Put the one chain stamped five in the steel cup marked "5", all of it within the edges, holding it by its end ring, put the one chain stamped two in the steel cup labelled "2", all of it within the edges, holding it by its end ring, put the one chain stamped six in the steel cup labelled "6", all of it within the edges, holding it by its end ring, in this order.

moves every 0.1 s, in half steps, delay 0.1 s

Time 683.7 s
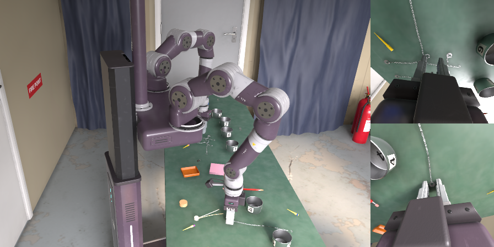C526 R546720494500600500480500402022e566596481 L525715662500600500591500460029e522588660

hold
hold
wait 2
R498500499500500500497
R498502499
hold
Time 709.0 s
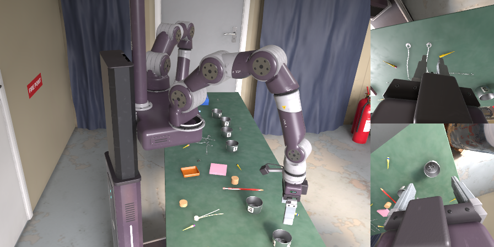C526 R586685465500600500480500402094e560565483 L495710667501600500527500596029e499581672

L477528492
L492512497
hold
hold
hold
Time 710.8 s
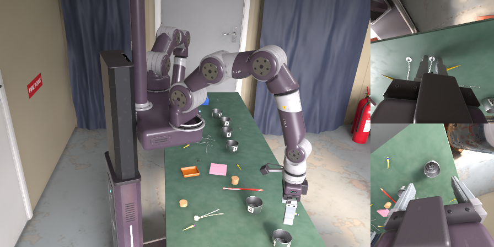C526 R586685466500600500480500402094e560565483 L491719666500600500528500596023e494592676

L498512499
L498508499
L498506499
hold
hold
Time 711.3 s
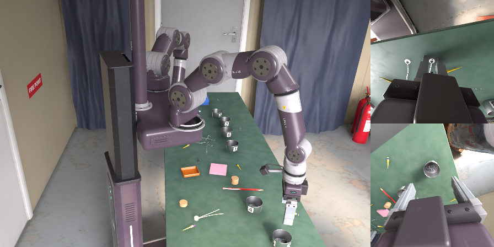C526 R586685465500600500480500402094e560565483 L491720666500600501528499596022e494594676

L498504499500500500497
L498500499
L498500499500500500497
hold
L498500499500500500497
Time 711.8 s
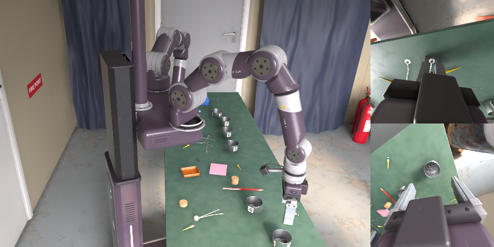C526 R586685466500600500480500402094e560565483 L491720666500600501528499596016e494594676

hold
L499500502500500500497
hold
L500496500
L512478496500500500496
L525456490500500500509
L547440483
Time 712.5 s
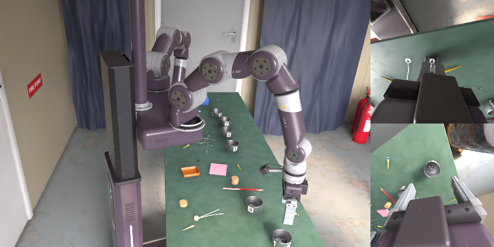C526 R586685466500600500480500402094e560565483 L492719666500600501528499596014e496592675

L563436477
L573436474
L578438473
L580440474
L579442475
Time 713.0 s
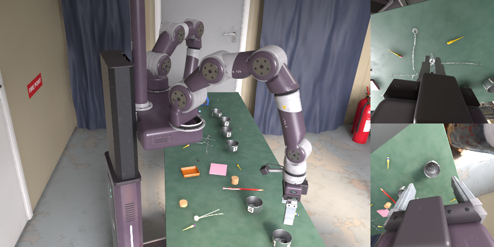C526 R586685465500600500480500402094e560565483 L509703660500600501528499596015e511575662

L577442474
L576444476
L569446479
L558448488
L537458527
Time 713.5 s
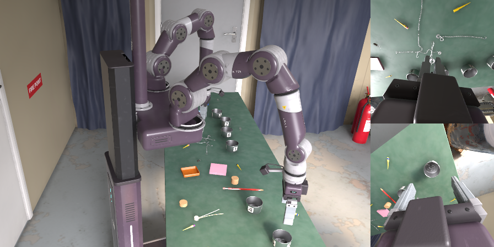C526 R586685465500600500480500402094e560565483 L529688653500600500528500596015e519562646

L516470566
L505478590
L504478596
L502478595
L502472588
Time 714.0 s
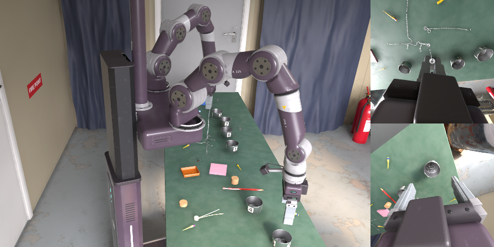C526 R586685466500600500480500402094e560565483 L535680669500600500528500596015e514558650

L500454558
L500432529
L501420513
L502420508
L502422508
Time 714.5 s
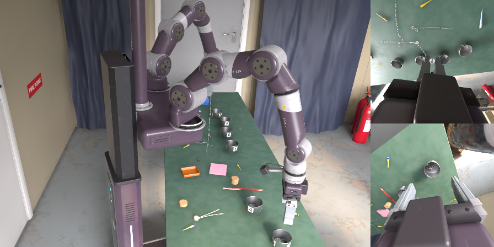C526 R586685466500600500480500402094e560565483 L535666682501600501528499596015e508552651

L501426510
L502446508
L499470504
L499488502
hold
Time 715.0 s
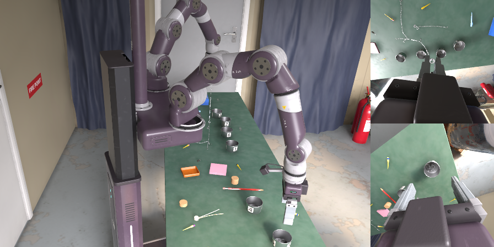C526 R586685465500600500480500402094e560565483 L536651684500600500528500596015e503545646

hold
hold
hold
hold
hold
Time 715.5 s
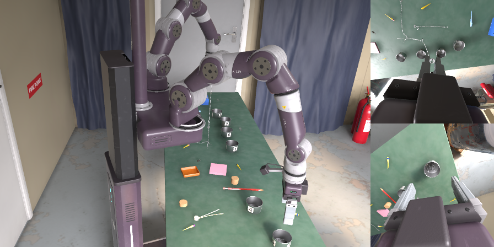C526 R586685465500600500480500402094e560565483 L536650684500600500528500596015e503544646

hold
hold
hold
hold
hold
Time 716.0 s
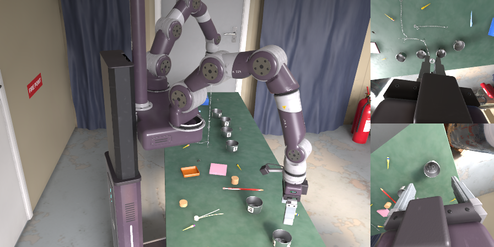C526 R586685465500600500480500402094e560565483 L536650684500600500528500596015e503544646

hold
hold
hold
hold
hold
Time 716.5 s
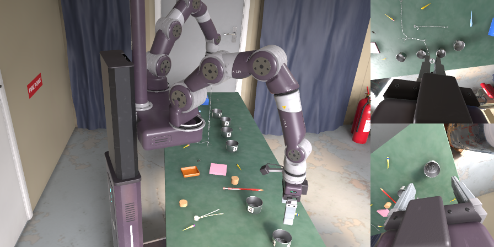C526 R586685465500600500480500402094e560565483 L536650684500600500528500596015e503544646

hold
hold
hold
hold
hold
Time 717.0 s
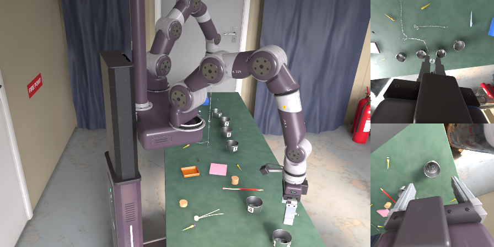C526 R586685465500600500480500402094e560565483 L536650684500600500528500596015e503544646

hold
L498510503
L500524507
L501540510
L499548509
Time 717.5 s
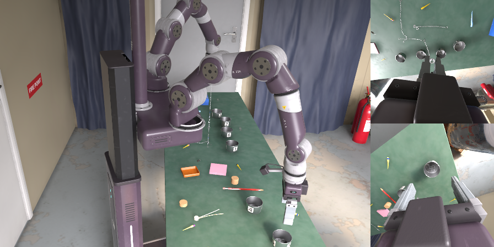C526 R586685465500600500480500402094e560565483 L536653685500600500528500596015e504546647

L498550511
L497548515
L500546522
L500542529
L500540533
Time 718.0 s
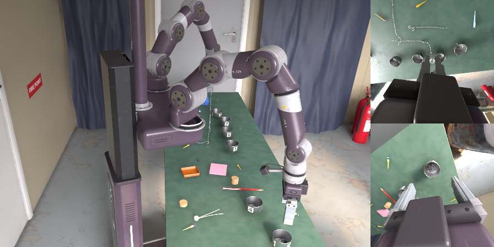C526 R586685465500600500480500402094e560565483 L537666688500600500528500596015e508555654

L500536533
L501530532
L500522526
L499512516
hold
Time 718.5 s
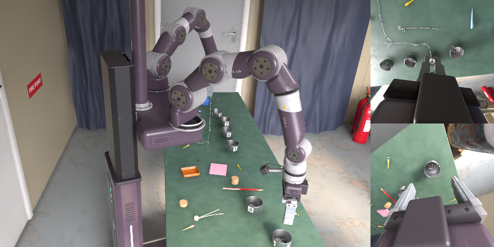C526 R586685466500600500480500402094e560565483 L537675696500600500528500596015e510564661

hold
hold
hold
hold
hold
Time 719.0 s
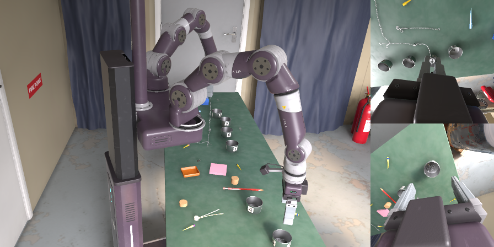C526 R586685465500600500480500402094e560565483 L537676697500600500528499596015e510564661

hold
L501520524500506500500
L504544548500512500500
L501560560500520500500
L495564559501524498500
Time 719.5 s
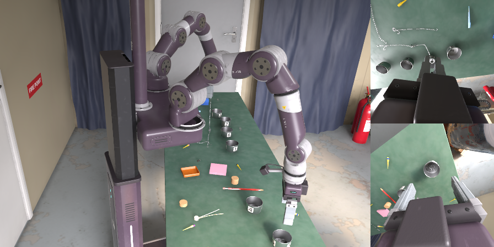C526 R586685465500600500480500402094e560565483 L538680702500600500532500595015e511570665

L487566549501528498500
L477568535501530498500
L471570512503530499500
L469570492503530499500
L477568470501530498500
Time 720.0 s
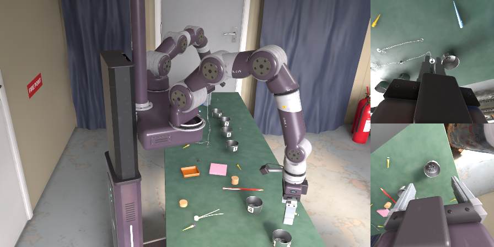C526 R586685466500600500480500402094e560565483 L534698712500600499554501584015e510588673

L484564456501530498500
L494556448500526500500
L503542449500520500500
L505522467500512500500
hold
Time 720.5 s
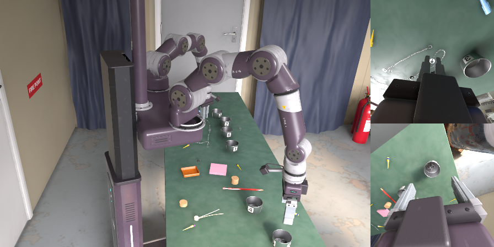C526 R586685466500600500480500402094e560565483 L531714702500600500573500568015e512595673

hold
hold
L499490519501510498500
L498484539501520498500
L492486562500528500500
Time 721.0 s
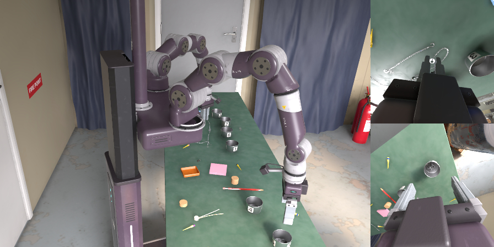C526 R586685466500600500480500402094e560565483 L532714701500600500576500565015e513596672

L486496575500532500500
L480510580500534500500
L477522574500534500500
L480528559503530499500
L487526542503524499500
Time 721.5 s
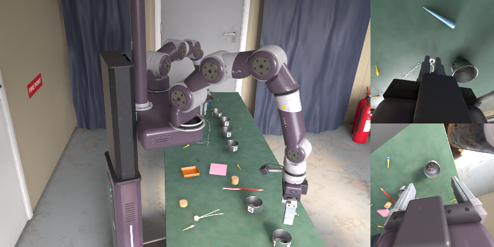C526 R586685466500600500480500402094e560565483 L528715720500600499591500541015e506606678

L492520523503516499500
L494514513503510499500
hold
L497500501500502500500
L498498499
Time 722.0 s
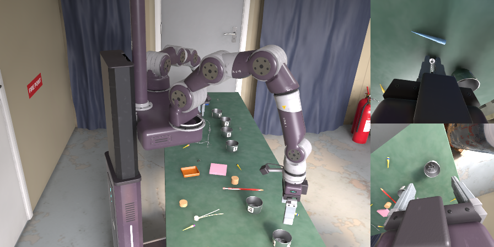C526 R586685466500600500480500402094e560565483 L526720726500600501596500528015e504616679

hold
L498498499500500500510
L498498499500500500508
hold
hold
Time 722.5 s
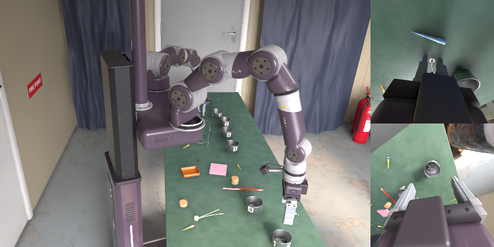C526 R586685466500600500480500402094e560565483 L526720726500600500596500527023e504616679

hold
hold
L498486499
L501474496
L504466479500504500500
L509466458500510500497
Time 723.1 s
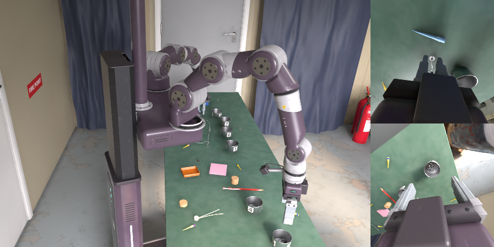C526 R586685466500600500480500402094e560565483 L526717726500600501596500527023e504613679

L515472431500518500500
L522482409497524501497
L524492396497526501500
L524500391498528499497
L525506394500528500500
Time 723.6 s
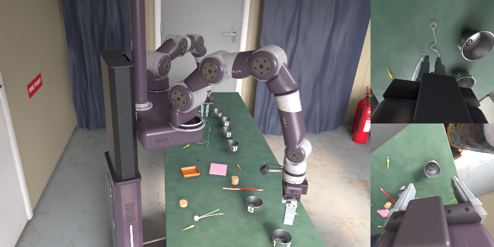C526 R586685466500600500480500402094e560565483 L532712705500600501600500509014e511596674

L524512403499524502500
L518518423497520501500
L511520443498514499500
L504518469498508499500
L501512488
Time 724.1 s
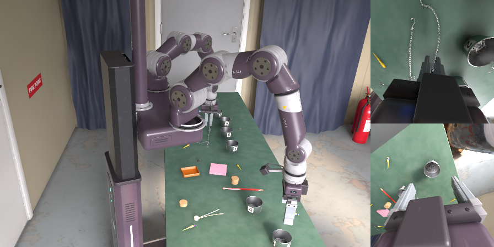C526 R586685465500600500480500402094e560565483 L537716684500600501600500491014e520593665

L498506499
L499502502
hold
hold
L497504498
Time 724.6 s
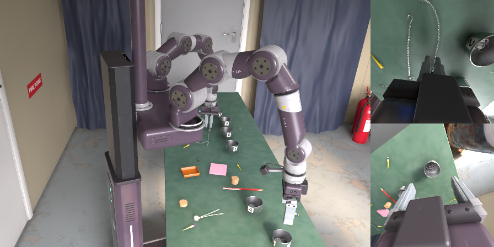C526 R586685466500600500480500402094e560565483 L537718684500600500600500490014e520595665

L493508496
L495510497
L496510499
L497510501
L498508499
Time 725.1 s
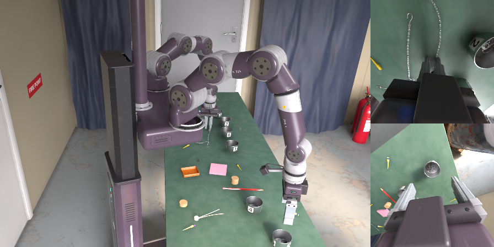C526 R586685465500600500480500402094e560565483 L536720684500600500600500490014e520597665

hold
L497508501
hold
hold
L497506501500506500500
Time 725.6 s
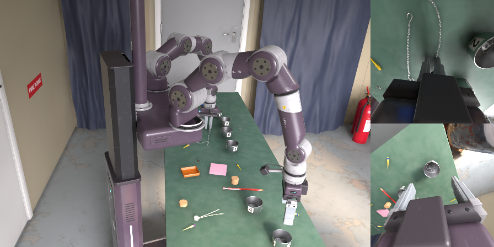C526 R586685465500600500480500402094e560565483 L537720684500600500600500490014e520597665

L502504501500516500500
L505504503499536502500
L511504505499556502500
L517504504500574500500
L519504501500586500500
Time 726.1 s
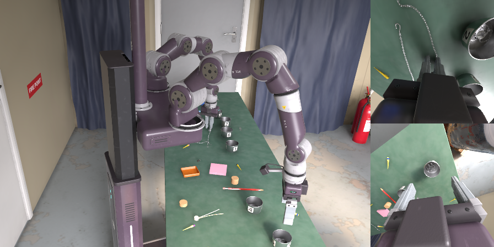C526 R586685465500600500480500402094e560565483 L538720684500600500592500461014e521597665

L518504498500592500500
L518504495500592500500
L514504493500586500500
L511504491500574500500
L506504494498544499500
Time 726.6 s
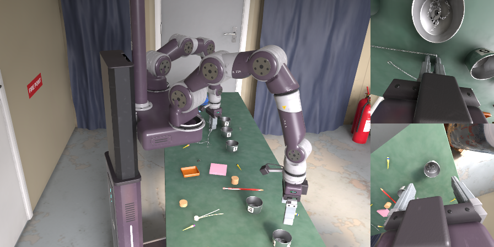C526 R586685465500600500480500402094e560565483 L543720684500600501537501407014e523598663

hold
L498504499499504502497
hold
L498504499500500500500
hold
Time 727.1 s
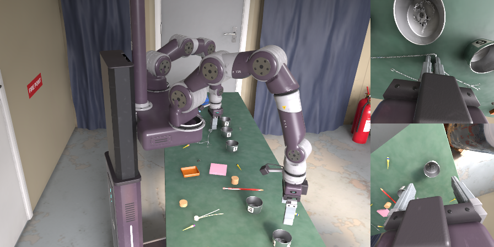C526 R586685465500600500480500402094e560565483 L544720683500600500525500403011e524599662

hold
hold
L498504499501500491503
L499504497504500483503
L498502499504504479500
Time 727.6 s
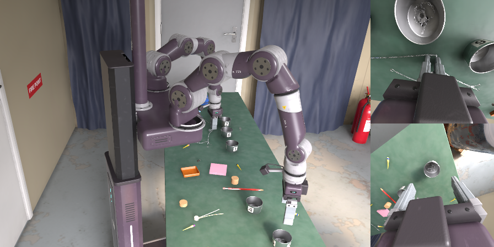C526 R586685465500600500480500402094e560565483 L544720683504600501525500403014e523598663

L497502498504510479500
L499502497503522488500
L501502496501532496500
L504504493500538500500
L504504493500538500500
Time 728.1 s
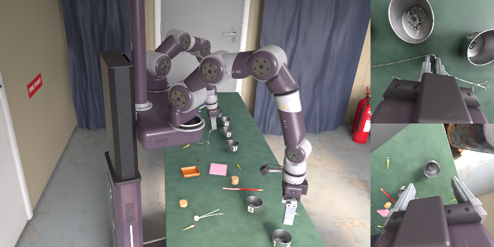C526 R586685465500600500480500402094e560565483 L545720683516599501508500400014e518598662

L504504493500538500500
L503502492498538499500
L504504491498540499500
L502504489500538500500
L501504491500534500500
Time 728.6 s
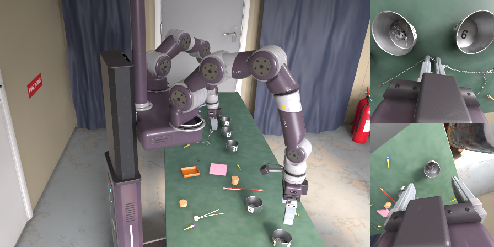C526 R586685465500600500480500402094e560565483 L546720681515599496473500404014e518600661

L501504491500530500497
L500504493500518500500
hold
L498504499498502499500
hold
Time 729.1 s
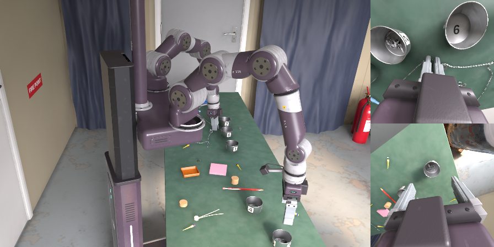C526 R586685465500600500480500402094e560565483 L547720680514599494457500410011e518600661

hold
L498504499500500500503
hold
hold
L497504498501500498497
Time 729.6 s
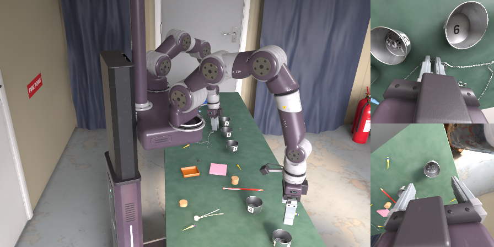C526 R586685465500600500480500402094e560565483 L547720680514599494456500410014e518600661

hold
L495504504
L493504514
L492504523
L491502528
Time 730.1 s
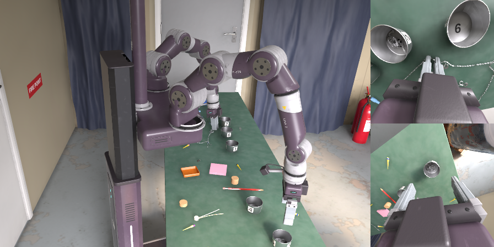C526 R586685465500600500480500402094e560565483 L546720681514599494456501410011e517600661

L491496525500500500500
L493490522502502501503
L491478518504514508500
L485470523509526516516
L475468541512530518500
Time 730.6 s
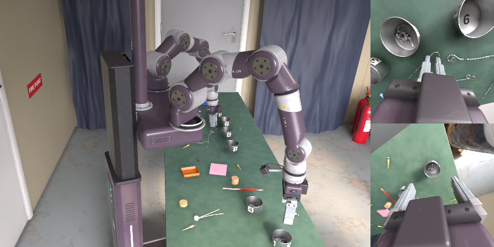C526 R586685466500600500480500402094e560565483 L544717687510599495451500413027e516599664

L469472561511530517500
L465480578508532510500
L463490586504532505500
L461502587502532501500
L463508586500532500500
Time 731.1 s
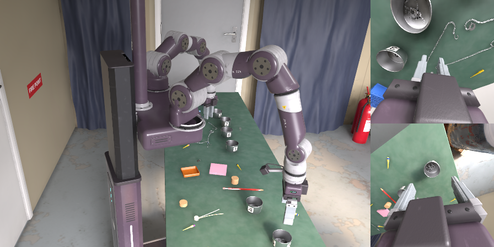C526 R586685466500600500480500402094e560565483 L536712705500600500428500430029e513598669

L467512572500532500500
L475512556502530501500
L484508535503524499500
L491504521503518499500
hold
